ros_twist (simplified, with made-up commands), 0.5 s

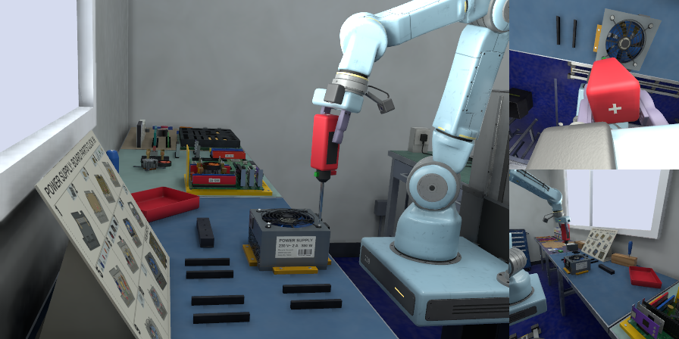R 365 146 275, 22 9 -97, 38 -93 0, 41. Base. Camera 693 1067 411, -18 -96 -21, -98 17 6

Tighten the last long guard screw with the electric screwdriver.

twist: {linear: {x: 0.128, y: 0.003, z: 0.012}, angular: {x: -0.01, y: 0.00, z: -0.09}}
gripper: {position: 0.032}
cmd_vel: {linear: {x: 0.000, y: 0.000}, angular: {z: 0.000}}
